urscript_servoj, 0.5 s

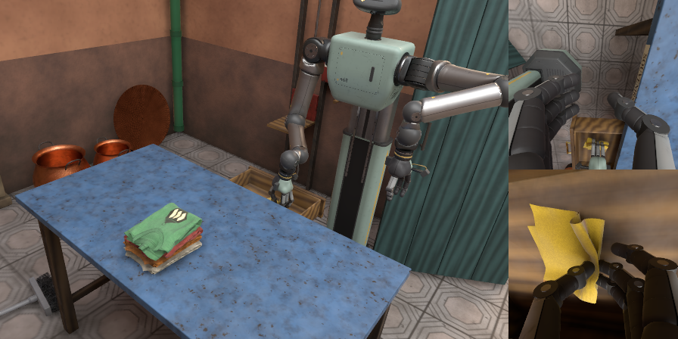R joints 5 10 -40 92 40 -95 -89, 426 -133 722, 3 -15 -99, 1 99 -15, 0, tips 0 -7 143, 23 31 147, 0 11 148, -23 7 147. L joints 113 66 -128 130 -72 -3 -31, 380 329 963, -1 1 -100, 100 -2 -1, 36, tips 0 28 145, 23 -26 146, 0 -26 147, -23 -26 146. Torso joints 806. Base. Camera 1685 686 1716, -70 -53 -48, -63 77 6
servoj([0.0822, 0.1755, -0.7059, 1.6119, 0.6948, -1.6543, -1.5606]) # right
rq_move(254) # right
set_thumb([0.000, -0.007, 0.143]) # right
set_index([0.023, 0.031, 0.147]) # right
set_middle([0.000, 0.011, 0.148]) # right
set_ring([-0.023, 0.007, 0.147]) # right
servoj([1.9740, 1.1555, -2.2359, 2.2604, -1.2552, -0.0559, -0.5463]) # left
rq_move(182) # left
set_thumb([0.000, 0.028, 0.145]) # left
set_index([0.023, -0.026, 0.146]) # left
set_middle([0.000, -0.026, 0.147]) # left
set_ring([-0.023, -0.026, 0.146]) # left
set_torso([0.806])
set_base([0.000, 0.000, 0.0000])

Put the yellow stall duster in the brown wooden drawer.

servoj([0.0972, 0.1642, -0.7348, 1.5869, 0.6953, -1.6494, -1.5355]) # right
rq_move(255) # right
set_thumb([0.000, 0.001, 0.139]) # right
set_index([0.023, 0.030, 0.147]) # right
set_middle([0.000, 0.002, 0.144]) # right
set_ring([-0.023, 0.006, 0.146]) # right
set_index([0.023, -0.026, 0.147]) # left
set_base([0.000, 0.000, 0.0001])
